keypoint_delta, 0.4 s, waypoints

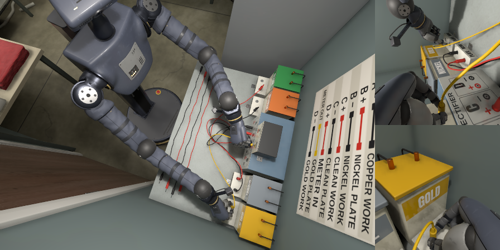R 159 907 -157, 56 83 5, 14 -3 -99, 1, tips 15 36 125, 16 58 126, 6 45 63, -10 43 56, -22 42 51. L 231 794 125, 75 61 -27, 34 0 94, 1, tips 16 -37 124, 16 -59 125, 7 -45 63, -10 -43 56, -22 -41 51. Base. Camera 975, -5 97 26, 100 5 0

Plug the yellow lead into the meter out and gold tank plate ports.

R501521499499500497498500506t503523491i504477490m500500500r500500500l501500500 L515501495499500495502500504t501478491i504521491m500500500r500501500l501501501 B500500500
